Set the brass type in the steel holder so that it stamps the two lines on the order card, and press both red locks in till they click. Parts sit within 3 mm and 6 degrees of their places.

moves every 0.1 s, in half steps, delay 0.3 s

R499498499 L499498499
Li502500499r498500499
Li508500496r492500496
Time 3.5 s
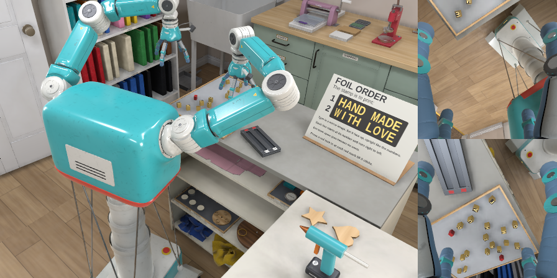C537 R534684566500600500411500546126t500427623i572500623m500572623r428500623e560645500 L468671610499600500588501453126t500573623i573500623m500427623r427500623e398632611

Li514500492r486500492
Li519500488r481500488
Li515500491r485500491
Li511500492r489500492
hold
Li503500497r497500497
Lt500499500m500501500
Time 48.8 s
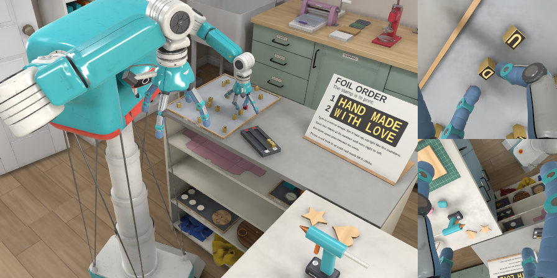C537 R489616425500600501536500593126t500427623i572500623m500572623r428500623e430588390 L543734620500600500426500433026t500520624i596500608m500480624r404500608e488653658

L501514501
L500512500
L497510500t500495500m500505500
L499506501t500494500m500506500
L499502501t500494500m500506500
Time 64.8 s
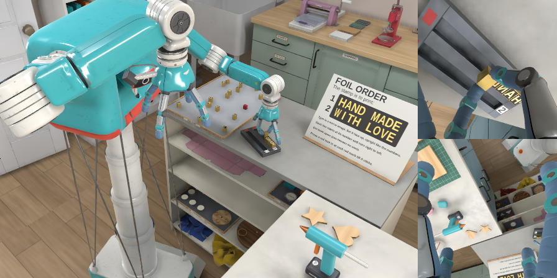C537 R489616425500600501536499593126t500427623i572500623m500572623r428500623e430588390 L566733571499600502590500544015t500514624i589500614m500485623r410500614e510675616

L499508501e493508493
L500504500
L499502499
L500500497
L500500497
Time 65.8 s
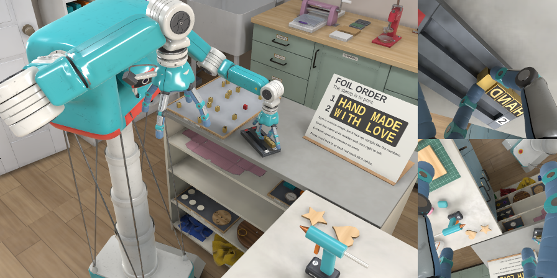C537 R489616425500600501536500593126t500427623i572500623m500572623r428500623e430588390 L566739570499600502590500544015t500514624i589500614m500485623r410500614e509677613

Lt500498499m500502499
Lt500501500m500501500
Lt500502500m500498500
Lt500503500m500497500
Lt500503500m500496500
hold
Lt500502500i503500498m500499500r498500498
Li504500497m500501500r496500496
L497490500t500500499i504500497r495500496
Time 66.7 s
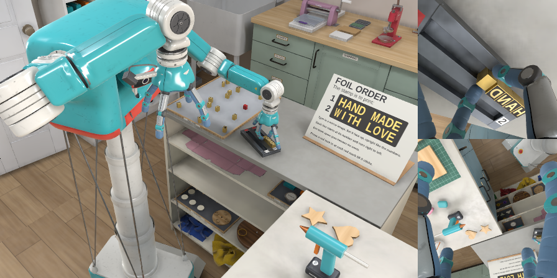C537 R489616425500600501536499593126t500427623i572500623m500572623r428500623e430588390 L566738570499600502590500544021t500517624i589500614m500482623r410500614e509677613

L499480501i504500497r495500496
L493468504
L481460512
L463464528t500502500i502500499m500498500r499500499
L444476540i502500498r499500499
L427486551499498499500
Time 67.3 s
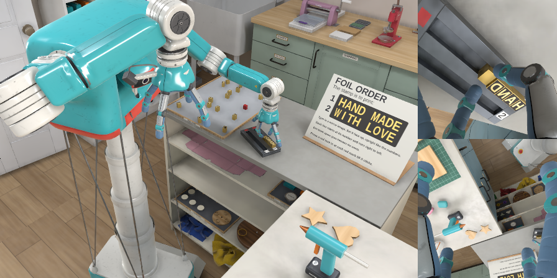C537 R489616425500600501536499593126t500427623i572500623m500572623r428500623e430588390 L565735570499600502590500544022t500518623i594500610m500482623r405500610e509676615

L415492559
L411496563
L410498565i502500498e419494572
L410498565i502500498
L410498565499498501500i502500498
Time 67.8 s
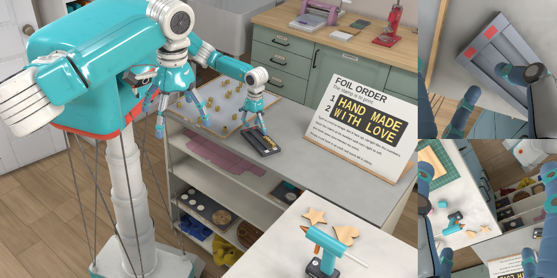C537 R489616425500600501536499593126t500427623i572500623m500572623r428500623e430588390 L549730582500600501589499545025t500520623i594500611m500481623r404500609e497677632

L408498563i502500498
L408498563500500500500i504500496
L414498560
L425502552500500500500
L440506544
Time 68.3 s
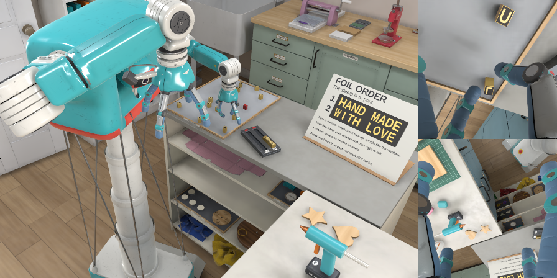C537 R489616425500600501536499593126t500427623i572500623m500572623r428500623e430588390 L524730599500600500589500546026t500520623i592500612m500480623r404500608e474671651

L454512533
L468516522
L484514512
L494508506
hold
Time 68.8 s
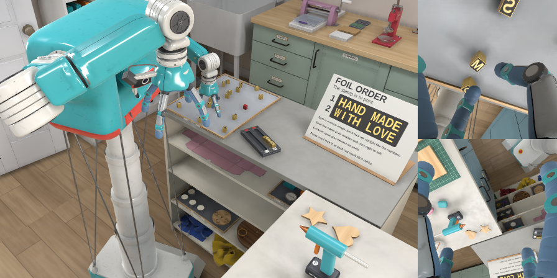C537 R489616425500600501536499593126t500427623i572500623m500572623r428500623e430588390 L506731612500600500589500545026t500520623i592500612m500480623r404500608e455661661

hold
hold
L500504497500498500500
L501512496500496500500
L501516499
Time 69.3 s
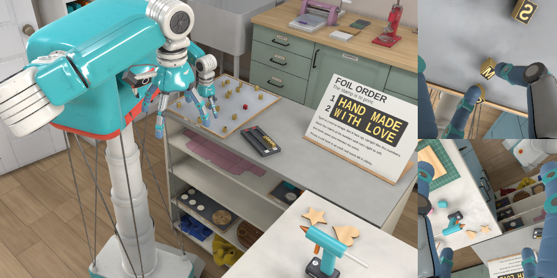C537 R489616425500600501536500593126t500427623i572500623m500572623r428500623e430588390 L504734613500600500589500545026t500520623i592500612m500480623r404500608e452660661

L500518500
L499514501
L499510501t500496500m500505500
L500506500t500495500
Lt500495500m500506500
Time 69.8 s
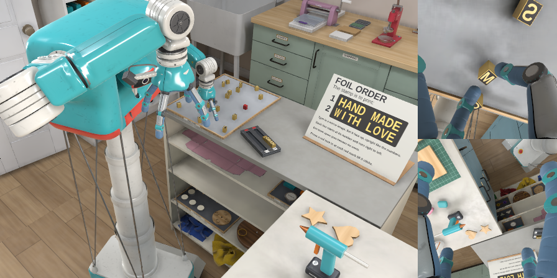C537 R489616425500600501536499593126t500427623i572500623m500572623r428500623e430588390 L504737613500600500588500547026t500520623i592500612m500480623r404500608e452663660

Lt500495500m500506500
Lt500495500m500506500
Lt500498499m500504498
Lt500498498i503500498m500505497r503500502
L499500501i502500499r504500503
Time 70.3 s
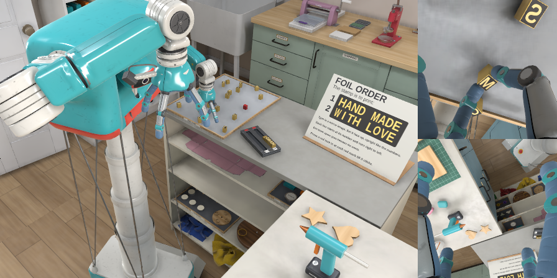C537 R489616425500600501536499593126t500427623i572500623m500572623r428500623e430588390 L504739613500600500588500547016t500515623i592500612m500485624r404500608e452664659

Lt500497498i501500499
Li499500501m500504498r502500502
hold
L499490499
L499480499r503500502
L501466499
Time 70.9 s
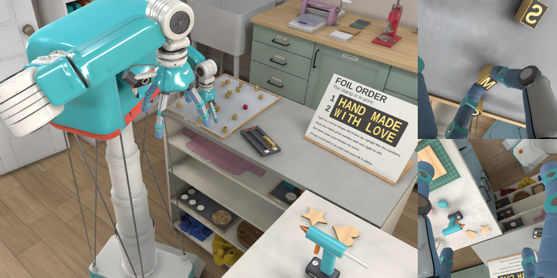C537 R489616425500600501536499593126t500427623i572500623m500572623r428500623e430588390 L504739613500600500588500547014t500515623i592500612m500486624r407500611e452664659

L506452497
L521448488
L544456471
L567468455
L583484445500502500500
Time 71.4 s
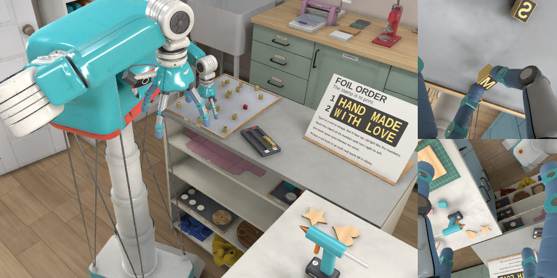C537 R489616425500600501536500593126t500427623i572500623m500572623r428500623e430588390 L504733612500600500588500547015t500514623i592500612m500486624r411500614e453661661

L589494440
L590496438
L590498438
L590498438497502500500
L590498438
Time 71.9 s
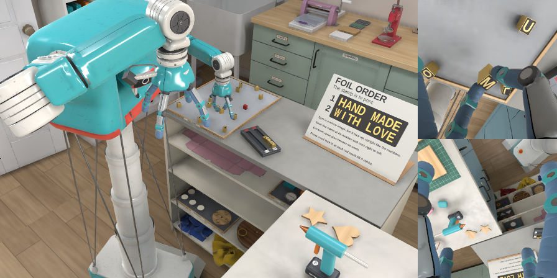C537 R489616425500600501536500593126t500427623i572500623m500572623r428500623e430588390 L523726601500600501589500546015t500514623i592500612m500486624r411500614e473669653

L590498438500502500500
L585500444501502499500
L573502452e555504433
L557508462
L542516471
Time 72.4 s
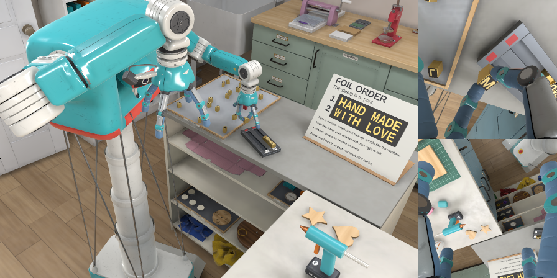C537 R489616425500600501536500593126t500427623i572500623m500572623r428500623e430588390 L548726584499600500589501545015t500514623i592500612m500486624r411500614e496675635

L526518481
L510514490
L503506497
hold
L499498501500502500500
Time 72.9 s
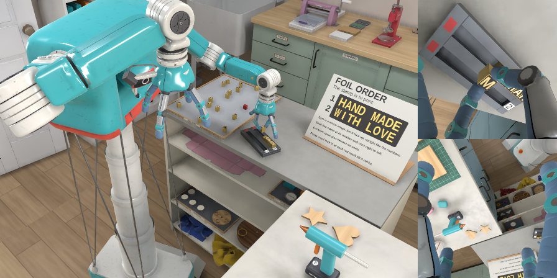C537 R489616425500600501536500593126t500427623i572500623m500572623r428500623e430588390 L563730574500600500589500545015t500514623i592500612m500486624r411500614e507675621

hold
hold
L500504500
L499512499
L499516499
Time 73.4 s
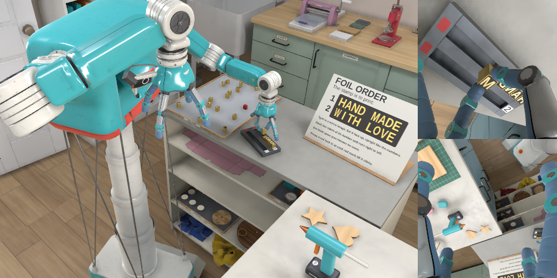C537 R489616425500600501536499593126t500427623i572500623m500572623r428500623e430588390 L564731574500600500590500544015t500514623i592500612m500486624r411500614e508675620

L499514499
L497512500
L499512501
L499510501
L500506500
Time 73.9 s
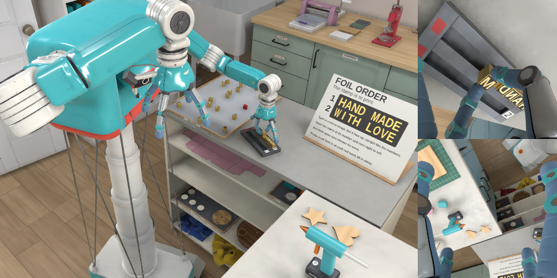C537 R489616425500600501536499593126t500427623i572500623m500572623r428500623e430588390 L564735573500600500590500544015t500514623i592500612m500486624r411500614e507676619

L500502497
hold
L499498499
L500500500
hold
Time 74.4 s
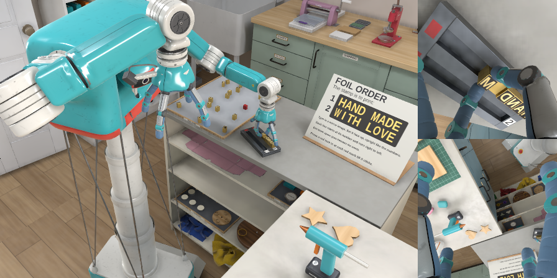C537 R489616425500600501536500593126t500427623i572500623m500572623r428500623e430588390 L564738573500600500590500544015t500514623i592500612m500486624r411500614e507677618

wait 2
Lt500499500m500502499
Lt500499500m500501500
Lt500502500m500498500
Lt500503500m500497500
hold
L497498500m500498500
Li502500498m500498500r497500498
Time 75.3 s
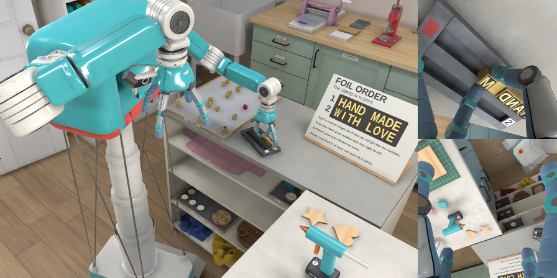C537 R489616425500600501536499593126t500427623i572500623m500572623r428500623e430588390 L564738573500600500590500544017t500515623i592500612m500485624r411500614e507677618

Li503500498r495500497
L499490501i503500497r495500496
L499480501i503500497r496500497
L498470510500508500500
L497462523500522500500r497500497
L493466545499536499500t500502500i501500499m500498500r498500498
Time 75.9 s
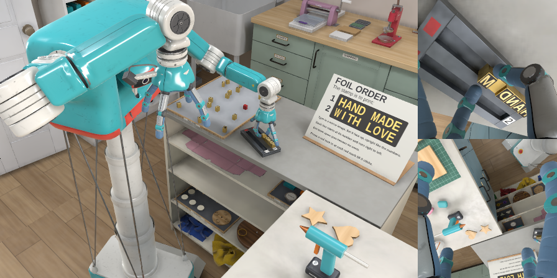C537 R489616425500600501536499593126t500427623i572500623m500572623r428500623e430588390 L564737573500600500590500544022t500518623i594500610m500482624r406500610e507677618

L489478569499544499500
L487488587500550500500t500502500r498500498
L485494600500554500500e470468573
L484496607500558500500e465466573
L482496609500562500500
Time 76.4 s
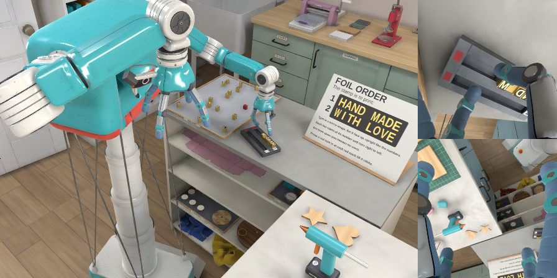C537 R489616425500600501536499593126t500427623i572500623m500572623r428500623e430588390 L562730585500600500599500517025t500519623i596500609m500480624r406500610e506672628

L482496609500564500500
L482498611500566500500
L484498610500568500500
L482498609500568497500
L482498609500568497500
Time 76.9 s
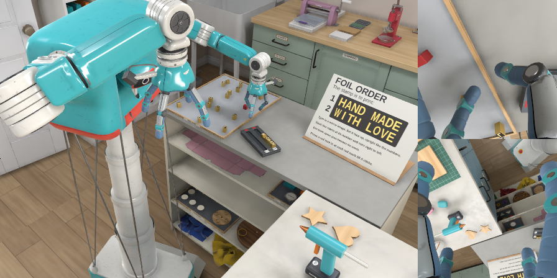C537 R489616425500600501536499593126t500427623i572500623m500572623r428500623e430588390 L558730613500600500592500460026t500520623i596500608m500480624r406500610e497661647

L482496609500568500500
L484496610501568501500e475470524
L484498610500566500500
L481500607500562500500
L481498610501560499500
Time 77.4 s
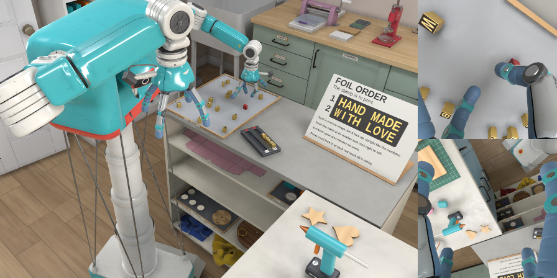C537 R489616425500600501536499593126t500427623i572500623m500572623r428500623e430588390 L553729643500600500550500413026t500520623i596500608m500480624r406500610e489648659

L482498603501558499500
L484502590500554500500
L487508570500548500500
L490514551501542501500
L492516535503530500500
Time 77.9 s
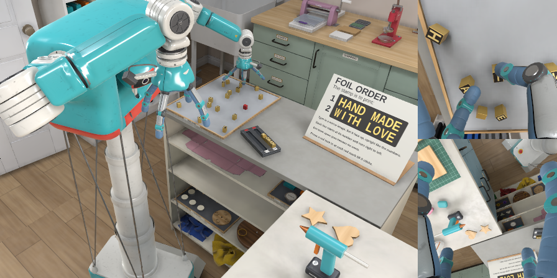C537 R489616425500600501536499593126t500427623i572500623m500572623r428500623e430588390 L549730672500600500496500400026t500520623i596500608m500480624r406500610e485643663

L495514518501514499500
L498508507500504500500
hold
hold
hold
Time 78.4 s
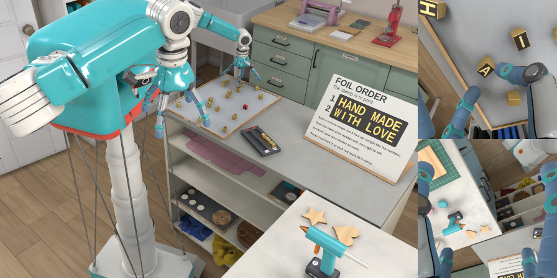C537 R489616425500600501536499593126t500427623i572500623m500572623r428500623e430588390 L547734682500600500469500405026t500520623i596500608m500480624r406500610e486646662

L501502499500496500500
L504506496500494500500
L503508494
L501508499
L499510501
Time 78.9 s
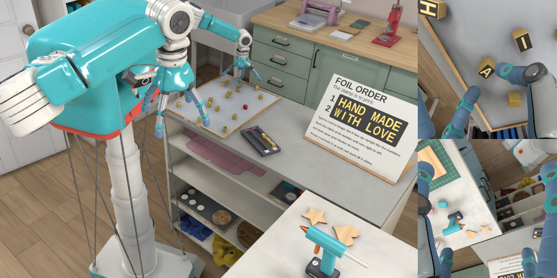C537 R489616425500600501536499593126t500427623i572500623m500572623r428500623e430588390 L547734682500600500471500404026t500520623i596500608m500480624r406500610e486647661

L497512500
L499510499
L500508500t500495500m500505500r498500498
L500504500m500506500
Lt500494500m500506500
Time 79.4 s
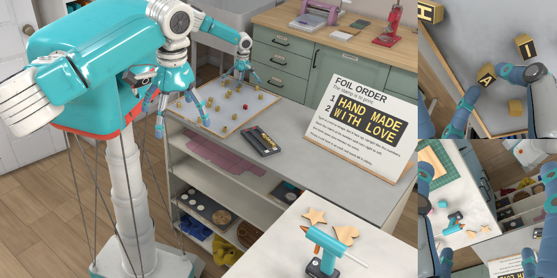C537 R489616425500600501536499593126t500427623i572500623m500572623r428500623e430588390 L548738682500600500472500404026t500520623i596500608m500480624r406500610e488650659

L499498501t500494500m500507499
Lt500495500m500507499
Lt500498499m500505498r498500498
Lt500498498i497500502m500505497r500500499
Li497500503r501500500
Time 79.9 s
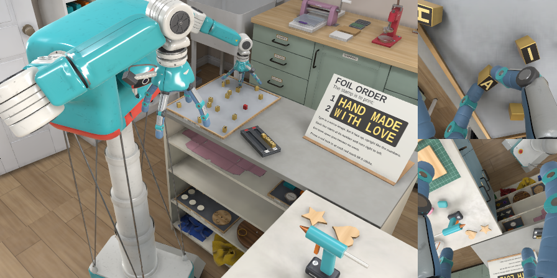C537 R489616425500600501536499593126t500427623i572500623m500572623r428500623e430588390 L548739682500600500472500404015t500514624i596500608m500485624r406500610e488651658

Lt500497498
Li498500502r499500499
L500486500i496500503
L500472500500496500500
L500456497501484499500
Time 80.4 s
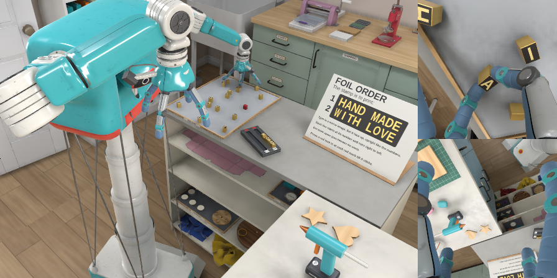C537 R489616425500600501536500593126t500427623i572500623m500572623r428500623e430588390 L548739682500600500472500404014t500514623i594500611m500486623r410500614e488651658

L502448487500470500500
L505452462500460500500i499500501r498500498
L510464435499454499500e487474512
L513478413499448499500
L513488398500444500500
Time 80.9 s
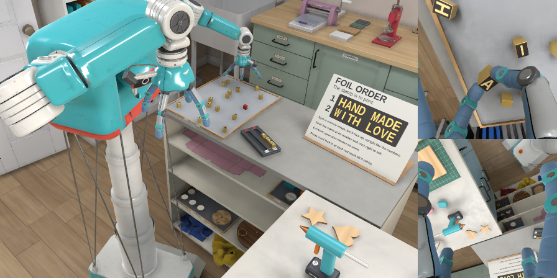C537 R489616425500600501536500593126t500427623i572500623m500572623r428500623e430588390 L548730679500600500487500401014t500514623i590500613m500486623r410500614e486645662

L513494393499440501500
L515498391497438500500
L513498393497436500500
L513498393499432501500
L513498393500432500500e523544472
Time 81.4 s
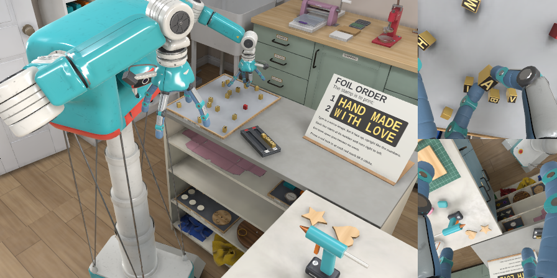C537 R489616425500600501536500593126t500427623i572500623m500572623r428500623e430588390 L552726654500600500538500407014t500514623i589500614m500486623r412500615e486641663

L515498391500432500500
L514496390499432501500
L513496393499432501500
L512498394500434500500
L512498391500436500500
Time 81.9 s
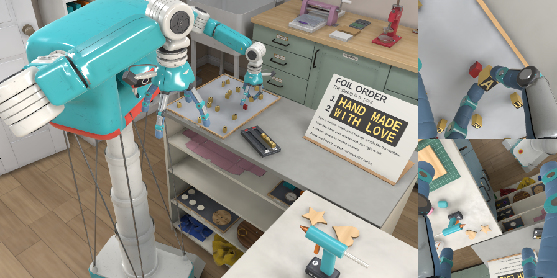C537 R489616425500600501536500593126t500427623i572500623m500572623r428500623e430588390 L556726624500600500585500447014t500514623i589500614m500486623r412500615e492651656

L512498394500440500500
L513498396500442500500
L510502404500446500500
L509506420499450501500
L505512439499456501500e511534445
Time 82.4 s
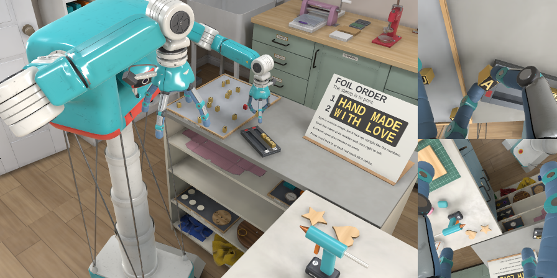C537 R489616425500600501536500593126t500427623i572500623m500572623r428500623e430588390 L560726595500600500600500504014t500514623i589500614m500486623r412500615e502663642

L502518459500464500500
L500516477500480500500
L500510492500494500500
L499504499
hold
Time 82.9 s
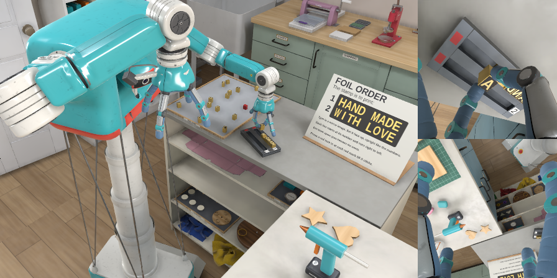C537 R489616425500600501536499593126t500427623i572500623m500572623r428500623e430588390 L562730578500600500590500543014t500514623i589500614m500486623r412500615e507672626

Lm500503499
hold
hold
hold
hold
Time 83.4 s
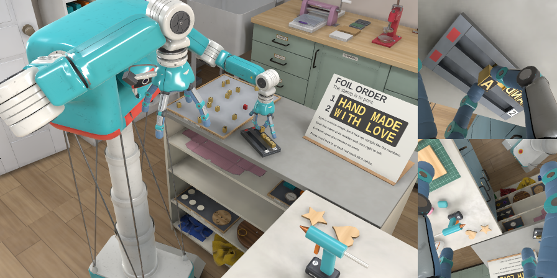C537 R489616425500600501536499593126t500427623i572500623m500572623r428500623e430588390 L562731577500600500590500544015t500514623i589500614m500486624r412500615e507673625

L499496501
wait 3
L499504501
L497512500
L497516497
L499514499
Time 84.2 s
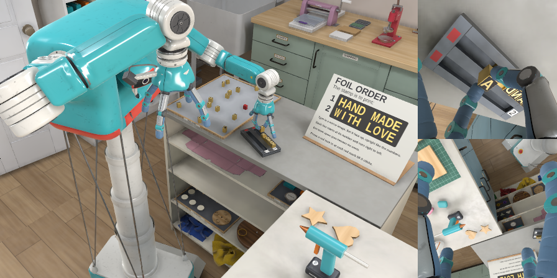C537 R489616425500600501536499593126t500427623i572500623m500572623r428500623e430588390 L562731577500600500590500544015t500514623i589500614m500486624r412500615e507673625

L500512500
L499512501
L499508499
L499506499
L500502497
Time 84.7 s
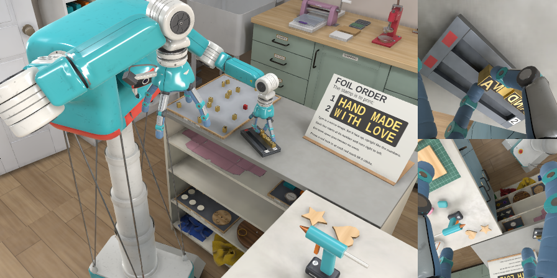C537 R489616425500600501536499593126t500427623i572500623m500572623r428500623e430588390 L562736577500600500590500544015t500514623i589500614m500486624r412500615e507674624

hold
L500498500
L500500500
hold
hold
